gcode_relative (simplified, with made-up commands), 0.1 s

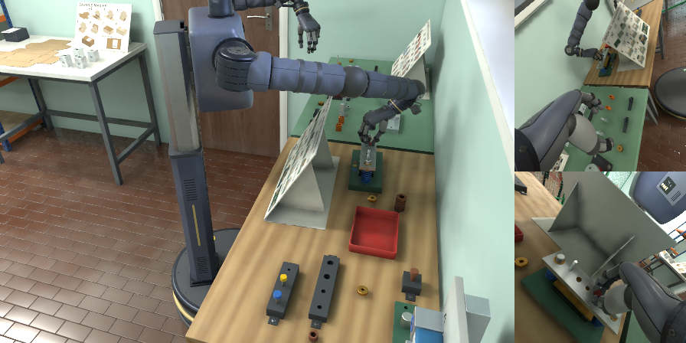R 530 -118 912, -13 -2 -99, -98 13 12, 5, tips 15 37 125, 24 58 125, 6 58 125, -10 43 56, -22 42 51. L 418 399 1093, 0 0 -100, -33 94 0, 57, tips 15 -11 124, 24 -82 125, 6 -83 126, -10 -40 66, -21 -40 59. Base. Camera -10 -1329 1672, 9 82 -56, 99 -14 -4

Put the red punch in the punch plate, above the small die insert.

T1 G91 G1 X-0.6 Y-0.6 Z0.1 A1.2 B-2.8 C0.0 S0.0
T2 G91 G1 X0.0 Y0.0 Z0.0 A0.0 B0.0 C0.0 S56.4
